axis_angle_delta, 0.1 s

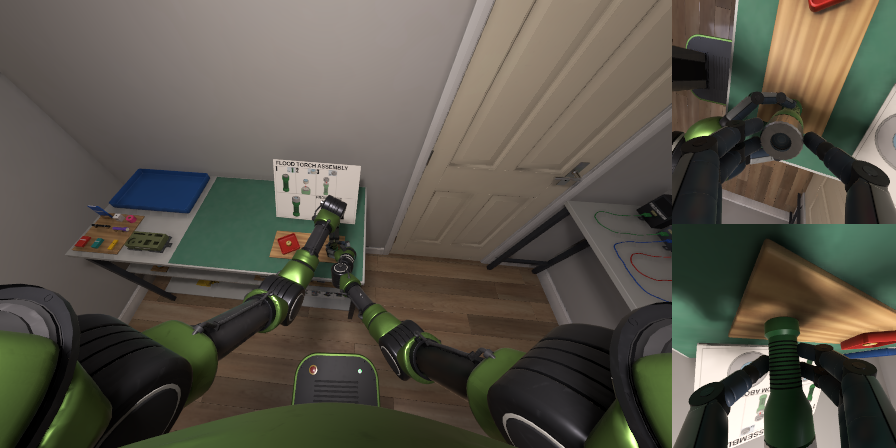R 623 24 55, 73 42 -54, -50 87 0, 24, tips 0 -21 145, 12 21 146, -12 19 146. L 627 26 134, -14 -2 -99, 99 9 -15, 43, tips 0 30 145, 12 -30 147, -12 -31 147. Camera 107 2 966, 57 2 -82, 3 -100 0

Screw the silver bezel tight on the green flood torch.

right position: 0.0 0.0 0.0; rotation: 0.58 -0.81 -0.06 0.1; gripper: 0.9; thumb: 0.0 2.4 -1.0; index: 0.0 -2.2 -0.9; middle: 0.0 -2.1 -0.9
left position: 0.0 0.1 0.0; rotation: 0.01 0.00 1.00 32.4; gripper: 5.5; thumb: 0.0 0.6 0.0; index: 0.0 -0.6 0.0; middle: 0.0 -0.5 0.0
